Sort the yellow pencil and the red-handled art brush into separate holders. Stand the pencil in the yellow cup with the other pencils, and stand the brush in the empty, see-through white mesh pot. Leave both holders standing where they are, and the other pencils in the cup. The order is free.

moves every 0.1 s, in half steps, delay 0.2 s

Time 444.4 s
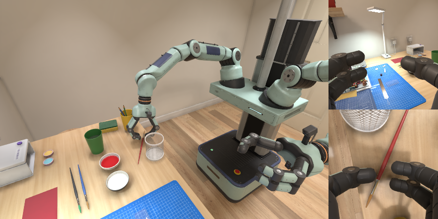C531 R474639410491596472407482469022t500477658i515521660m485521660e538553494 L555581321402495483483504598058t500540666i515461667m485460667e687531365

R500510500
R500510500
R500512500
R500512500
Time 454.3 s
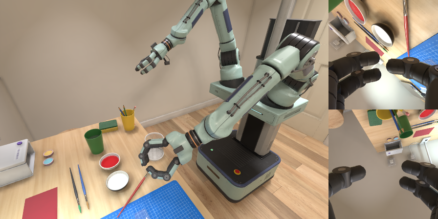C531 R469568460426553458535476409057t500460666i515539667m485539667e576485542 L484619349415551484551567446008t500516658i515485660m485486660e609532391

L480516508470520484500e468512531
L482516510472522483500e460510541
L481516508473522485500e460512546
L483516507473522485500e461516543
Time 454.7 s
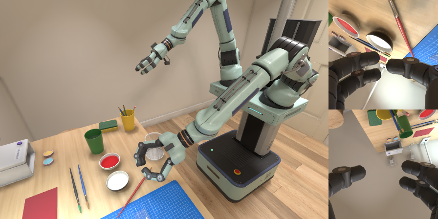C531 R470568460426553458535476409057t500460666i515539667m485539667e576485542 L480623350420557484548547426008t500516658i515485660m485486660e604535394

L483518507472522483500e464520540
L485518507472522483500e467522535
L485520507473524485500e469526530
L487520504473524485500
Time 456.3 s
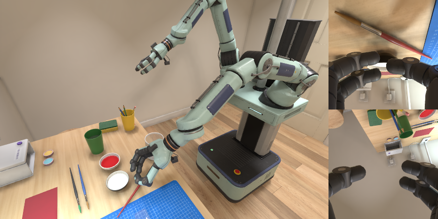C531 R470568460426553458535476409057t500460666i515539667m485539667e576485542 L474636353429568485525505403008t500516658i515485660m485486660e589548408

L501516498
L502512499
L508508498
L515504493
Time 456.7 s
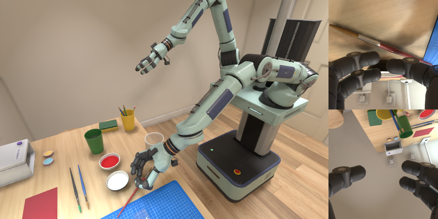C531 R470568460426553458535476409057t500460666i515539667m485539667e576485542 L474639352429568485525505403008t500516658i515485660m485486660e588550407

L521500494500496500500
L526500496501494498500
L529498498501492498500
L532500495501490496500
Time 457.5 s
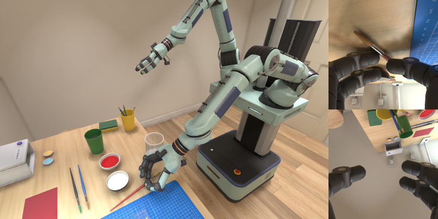C531 R470568460426553458535476409057t500460666i515539667m485539667e576485542 L484640350432571479534505406008t500516658i515485660m485486660e592541406

L517500493501494498500
L511498495
L502492501
L499484504
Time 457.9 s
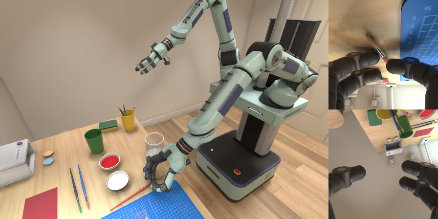C531 R470568459426553458535476409057t500460666i515539667m485539667e576485542 L488640348434572477538505408008t500516658i515485660m485486660e593539407

L499478502
L502480499
L501488498
hold
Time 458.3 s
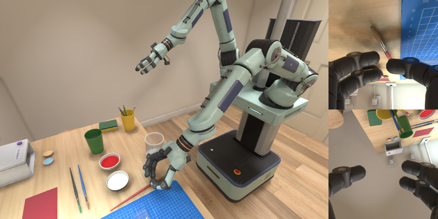C531 R470568460426553458535476409057t500460666i515539667m485539667e576485542 L488637349434572477538505408008t500516658i515485660m485486660e593537408

hold
hold
hold
L496498487499498498500
L494498473499496496500
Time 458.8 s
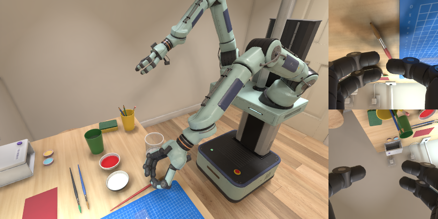C531 R470568460426553458535476409057t500460666i515539667m485539667e576485542 L488636349435572477538505408008t500516658i515485660m485486660e593536409

L488500462498492494500
L485500457497488490500
L482502462497484489500
L483506472494480487500
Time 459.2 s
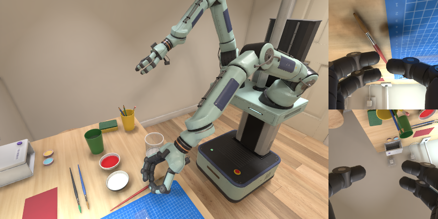C531 R470568460426553458535476409057t500460666i515539667m485539667e576485542 L487636342438574474542503409008t500516658i515485660m485486660e589541412

L487510483495484491500
L490512495496492495500
L499514496
L499512498
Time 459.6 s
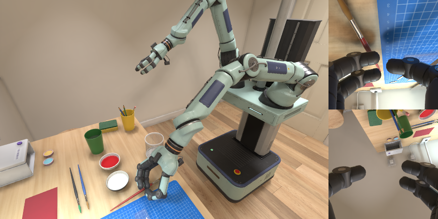C531 R469568460426553458534476409057t500460666i515539667m485539667e576485542 L484638337448578465552497415008t500516658i515485660m485486660e582555418

hold
L500504500
L507502502
L514502506
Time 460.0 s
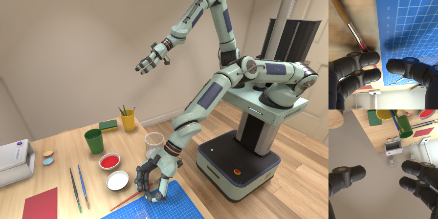C531 R470568460426553458535476409057t500460666i515539667m485539667e576485542 L483639337448578465552496415008t500516658i515486660m485486660e582556418

L525500513
L533500519
L542498523
L549500523
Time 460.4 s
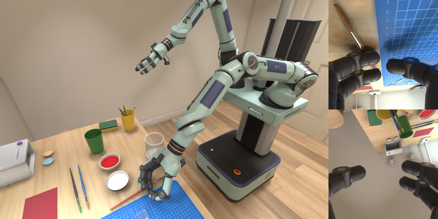C531 R470568460426553458535476409057t500460666i515539667m485539667e576485542 L488639339448578465552497415008t500516658i515486660m485486660e583549421

L552500526e529432498
L554500525
L551500524
L547500523
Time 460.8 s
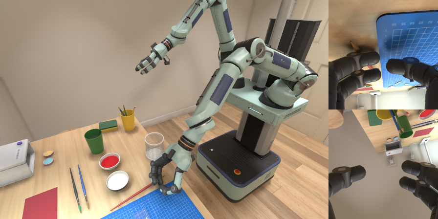C531 R469568460426553458535476409057t500460666i515539667m485539667e576485542 L497639344447577465552496415008t500516658i515486660m485486660e586539421

L539500519
L530500516
L520500511
L512500507
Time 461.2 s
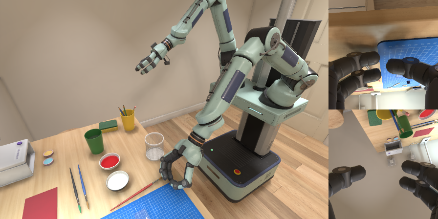C531 R470568460426553458535476409057t500460666i515539667m485539667e576485542 L507639349448577465552496415008t500516658i515486660m485486660e595527415

L505492503
L502482499t500502500i500498500m500498500
L500476500t500505500i500494500m500494500
L500476500t500507500i500493500m500493500
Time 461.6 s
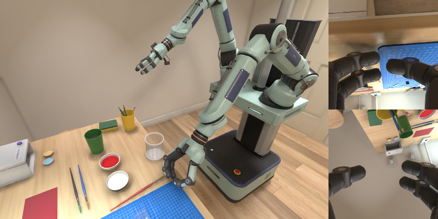C531 R470568460426553458535476409057t500460666i515539667m485539667e576485542 L508638350448578465552496415008t500516658i515486660m485485660e597525415

L500484500
hold
hold
hold
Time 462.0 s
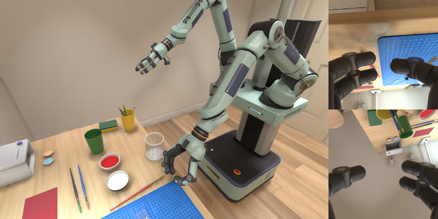C531 R470568460426553458535476409057t500460666i515539667m485539667e576485542 L508634350448578465552497415022t500523658i515479660m485479660e596523419

hold
L489496497506492500500
L477490494513484500500
L465488496516480499500
L463488495516476497500e448564562
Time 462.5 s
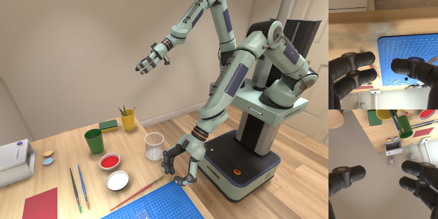C531 R470568459426553458535476409057t500460666i515539667m485539667e576485542 L508634349448578465554498416023t500524658i515478660m485478660e594524421

L460490493516474497500e450574549
L455492495518472499500e460580527
L454498493518472499500e470582503
L456506494516472499500e477578486
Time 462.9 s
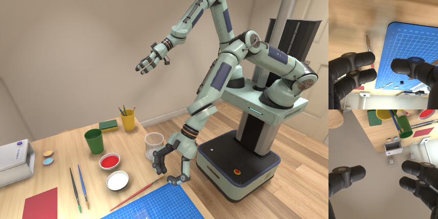C531 R469568460426553458534476409057t500460666i515539667m485539667e576485542 L499631348456583467569508428023t500524658i515478660m485478660e582541433

L459508496515474500500e486568469
L463514495513478500500
L469524493510482499500
L477526494506488500500
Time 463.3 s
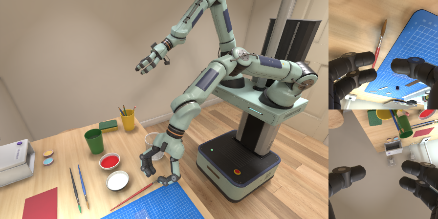C531 R470568460426553458535476409057t500460666i515539667m485539667e576485542 L490633347463588469581514443023t500524658i515478660m485478660e579556428

L487514498504494501500
hold
hold
hold
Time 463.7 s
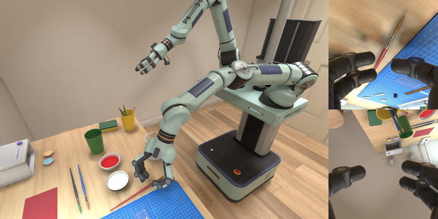C531 R469568460426553458535476409057t500460666i515539667m485539667e576485542 L486637346466589470585516450023t500524658i515478660m485478660e579563422

hold
L500504500498502501500
L498508499498504501500
L498510499500504500500
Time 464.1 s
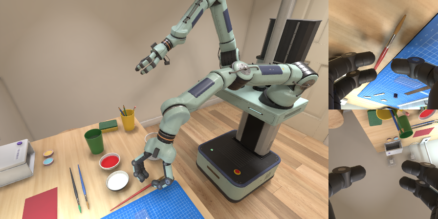C531 R470568460426553458535476409057t500460666i515539667m485539667e576485542 L486637346466589471585516450023t500524658i515478660m485478660e579563421

L499510498
L500512500
L500512500
L500512500
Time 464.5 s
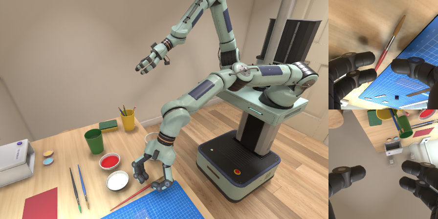C531 R470568459426553458535476409057t500460666i515539667m485539667e576485542 L486639346465589471584516448023t500524658i515478660m485478660e579564421

L500510500
L500510500
L500510500
L500512500
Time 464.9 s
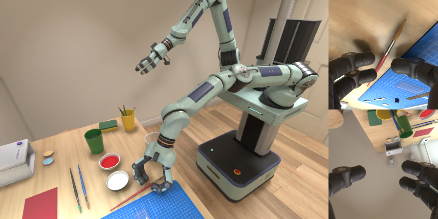C531 R470568460426553458535476409057t500460666i515539667m485539667e576485542 L486641346465589471584516448023t500524658i515478660m485478660e579566421

L500510500
L500500500t500500501
hold
hold
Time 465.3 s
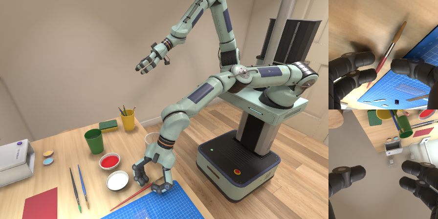C531 R470568460426553458535476409057t500460666i515539667m485539667e576485542 L486642346465589471584516448022t500523658i515478660m485478660e579567421

hold
Lt500500501
hold
Lt500499501i500501500m500501500
Lt500495500i500505500m500505500
L500504500
L500506500t500496500i500505500m500505500
L500508500t500497500i500505500m500505500
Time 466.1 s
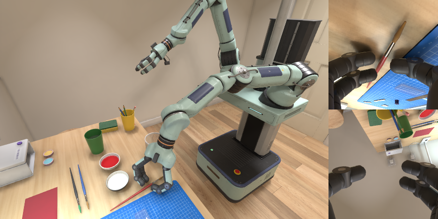C531 R470568460426553458535476409057t500460666i515539667m485539667e576485542 L486642346465589471584516448017t500520659i515481660m485481660e579566421

L500510500t500497500i500505500m500505500
L500512500t500496500m500505500
Lt500496500i500504501m500505500
Lt500496500i500504501m500505500
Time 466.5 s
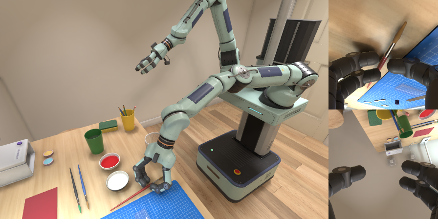C531 R470568460426553458535476409057t500460666i515539667m485539667e576485542 L486642346465589471584516448009t500517659i515485659m485486660e579567421

Lt500496500i500504501m500505500
Lt500496500i500504501m500503500
Lt500496500
Lt500500499i500500501
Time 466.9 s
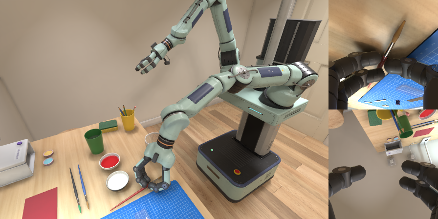C531 R470568460426553458534476409057t500460666i515539667m485539667e576485542 L485642346464589471584517448000t500512659i515488659m485493660e579567421

L505500496t500498497i500501499m500502498
L505486496t500496496i500503499m500504498
L501468498498502501500i500504499m500504498
L498454501t500498499i500503499m500502499
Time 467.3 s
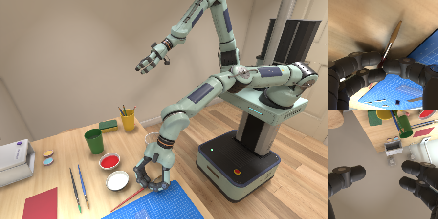C531 R470568460426553458535476409057t500460666i515539667m485539667e576485542 L486642346465589471584517448000t500511658i515488659m485494660e579566421

L500466500t500500501i500502500m500500501
hold
Lt500499500
Li500502499m500501499
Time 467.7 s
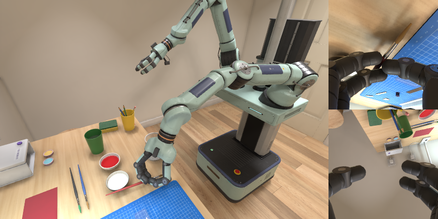C531 R470568460426553458535476409057t500460666i515539667m485539667e576485542 L486635346464589471583517448000t500510658i515489659m485496659e579562421

hold
L501490502
L499470502498506499500
L499452504491514498500
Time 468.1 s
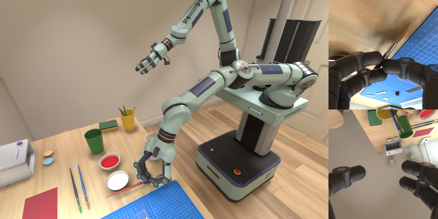C531 R470568460426553458535476409057t500460666i515539667m485539667e576485542 L486635346464589471584516448000t500510658i515489660m485495659e579562421

L500446508484524496500
L502446512482532495500
L500450515479534494500i500503498
L502454514479532494500m500501500
